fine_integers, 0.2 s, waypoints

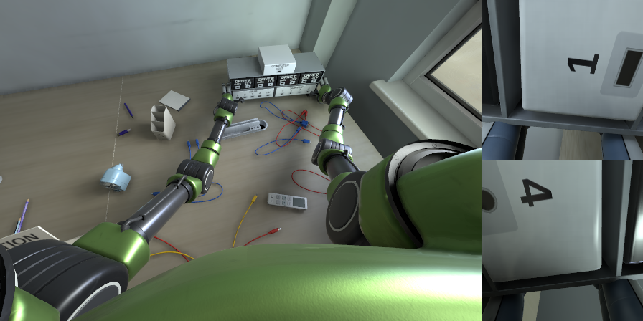R 814 -601 805, 100 -7 1, -2 -5 100, 1, tips 0 -10 145, 12 7 147, -12 9 147. L 857 -98 805, 99 -11 0, 0 -3 -100, 2, tips 0 11 145, 12 -9 147, -12 -9 147. Base. Head -12 62. Camera 101 -19 1395, 45 -10 -89, -21 -98 0
81355,-60073,80507,12703,11225,12041,125,0,-1032,14532,1151,724,14666,-1152,884,14689,85741,-9787,80493,-11817,12765,-13139,216,0,1052,14548,1151,-872,14651,-1151,-877,14683,0,0,0,-2114,10811

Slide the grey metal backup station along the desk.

81476,-58453,80988,12561,11416,11853,173,0,-1042,14461,1151,823,14567,-1151,849,14684,85265,-11408,81533,-11667,12865,-12994,165,0,1119,14517,1151,-805,14595,-1152,-932,14693,-19,2,-4,-2137,10802
